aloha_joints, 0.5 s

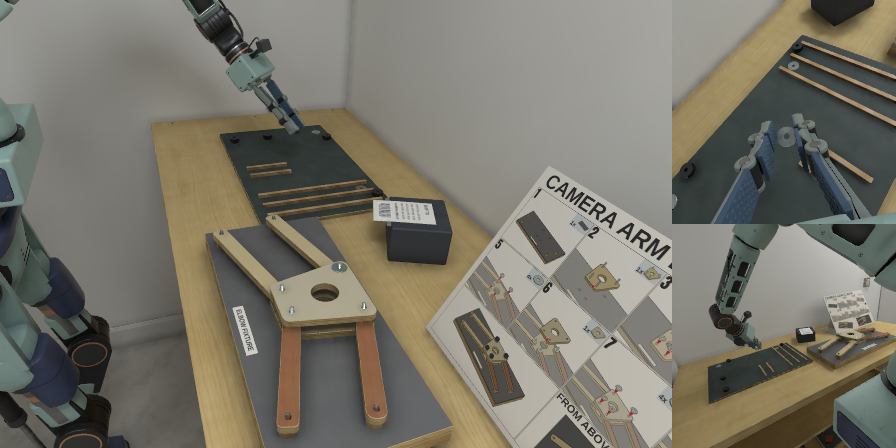R joints -27 47 9 95 -72 52 -52, 618 164 122, 53 -46 -72, -66 -75 0, 22. Torso joints 439. Base. Camera 302 -897 541, 33 78 -53, 93 -36 5
[-0.470, 0.819, 0.156, 1.662, -1.255, 0.902, -0.907, 0.16, 0.439, 0.000, 0.000, 0.000]

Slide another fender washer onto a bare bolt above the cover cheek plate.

[-0.376, 0.719, 0.075, 1.867, -1.251, 0.850, -0.778, 0.14, 0.439, 0.000, 0.000, 0.000]
